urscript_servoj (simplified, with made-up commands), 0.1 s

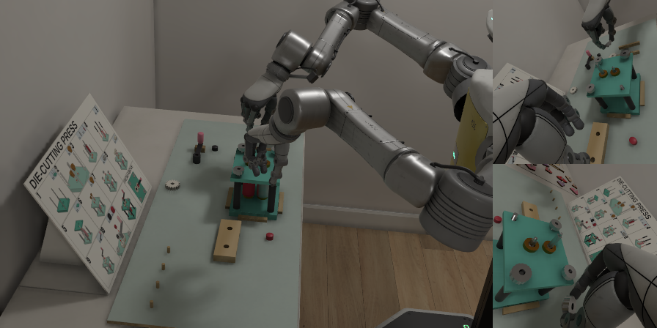R joints 95 63 -85 119 76 -50 35, 639 -98 158, 7 -7 -99, 67 74 -1, 11, tips 15 31 134, 16 69 135, 7 48 68, -11 47 60. L joints 88 83 -67 120 104 -57 10, 594 236 232, 0 0 -100, -65 76 0, 31, tips 15 -27 134, 26 -74 135, 7 -74 135, -11 -43 71. Torso joints 586. Base. Camera 562 1414 958, 6 -86 -51, -99 -10 5
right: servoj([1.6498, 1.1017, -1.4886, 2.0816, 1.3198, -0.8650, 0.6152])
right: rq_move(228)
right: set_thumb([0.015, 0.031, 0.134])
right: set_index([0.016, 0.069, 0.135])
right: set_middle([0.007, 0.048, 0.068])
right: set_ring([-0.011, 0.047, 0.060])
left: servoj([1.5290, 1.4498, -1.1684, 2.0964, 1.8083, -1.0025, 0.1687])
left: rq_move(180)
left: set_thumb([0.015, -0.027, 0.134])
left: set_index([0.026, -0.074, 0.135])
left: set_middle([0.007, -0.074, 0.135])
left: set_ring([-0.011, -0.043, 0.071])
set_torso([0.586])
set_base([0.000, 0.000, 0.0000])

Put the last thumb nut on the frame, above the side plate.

right: servoj([1.6934, 1.0351, -1.5021, 2.1382, 1.1859, -0.9219, 0.6650])
right: rq_move(255)
right: set_thumb([0.016, 0.051, 0.128])
right: set_index([0.020, 0.049, 0.129])
left: servoj([1.5281, 1.4501, -1.1686, 2.0968, 1.8076, -1.0012, 0.1688])
left: set_thumb([0.014, -0.027, 0.134])
left: set_middle([0.007, -0.075, 0.135])
set_base([0.000, 0.000, 0.0003])
